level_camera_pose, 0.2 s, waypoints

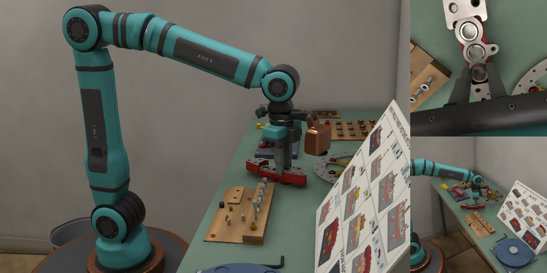R 167 459 1049, 0 100 1, 70 0 72, 25. Camera 505, -3 32 95, 100 9 0
R542615512500600501570500572025

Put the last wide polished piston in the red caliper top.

R542616512500600500571500571000
